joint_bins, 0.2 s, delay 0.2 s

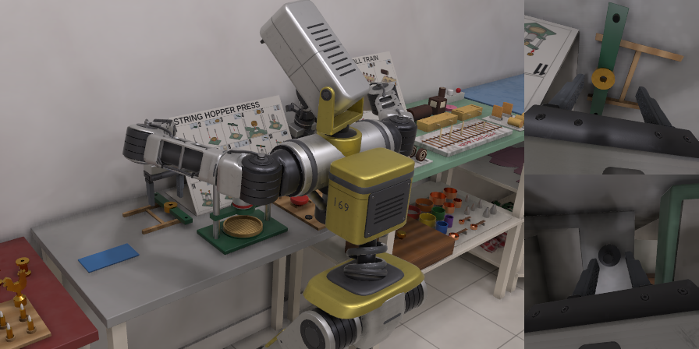R joints 94 46 -113 60 -78 57 2, 606 -373 50, 29 5 -96, 18 -98 0, 42. L joints 96 29 -110 73 100 -75 42, 539 177 59, 0 0 -100, 0 100 0, 83. Torso joints 325. Base. Camera -841 935 854, 71 -57 -42, -62 -79 3

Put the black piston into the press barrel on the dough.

122 124 135 118 135 132 95 98 128 128 128 128 128 128 128 192 128 128 128 128
